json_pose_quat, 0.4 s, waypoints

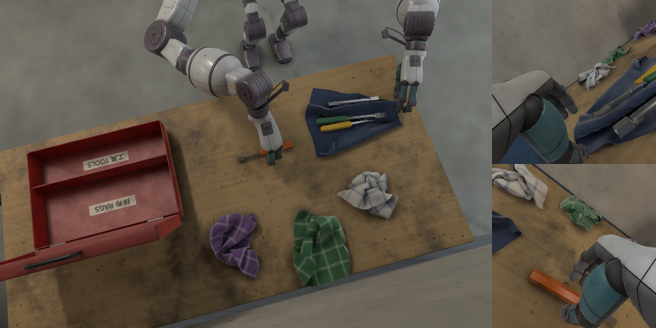R 888 -286 838, -1 -2 -100, 100 -2 -1, 45, tips 21 25 153, 30 90 155, 5 90 154. L 867 192 849, 44 -17 -88, -82 33 -47, 60, tips 21 -18 153, 30 -98 155, 6 -98 154. Base. Camera 1279 -448 2020, -29 5 -96, 30 95 -4
{"right": {"position": [0.888, -0.286, 0.838], "rotation": [0.003, 0.715, 0.699, -0.009], "gripper": 0.045, "thumb": [0.021, 0.025, 0.153], "index": [0.030, 0.090, 0.155], "middle": [0.005, 0.090, 0.154]}, "left": {"position": [0.867, 0.192, 0.849], "rotation": [0.137, -0.543, 0.804, -0.200], "gripper": 0.060, "thumb": [0.021, -0.018, 0.153], "index": [0.030, -0.098, 0.155], "middle": [0.006, -0.098, 0.154]}, "base": [0.000, 0.000, 0.000]}

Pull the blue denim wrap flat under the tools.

{"right": {"index": [0.030, 0.091, 0.155], "middle": [0.006, 0.090, 0.154]}, "left": {"position": [0.886, 0.184, 0.847], "rotation": [0.138, -0.543, 0.804, -0.200], "gripper": 0.059}, "base": [-0.001, 0.000, 0.000]}
